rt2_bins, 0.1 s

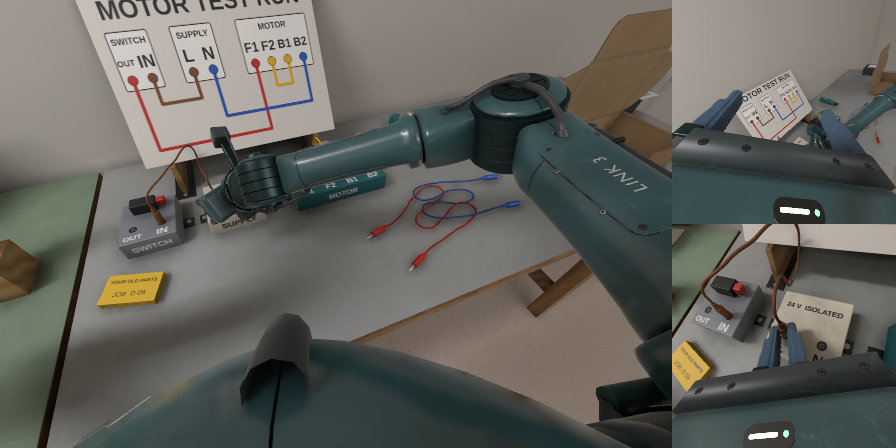R 530 150 66, 57 53 -63, 68 -73 1, 11. L 353 256 460, 87 -49 -7, -47 -77 -43, 110. Base. Head -9 49. Camera 106 -12 447, 65 -10 -75, -15 -99 0

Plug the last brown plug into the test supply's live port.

0 128 128 123 127 129 128 255 128 128 128 128 128 128 0 128 128 128 128 128
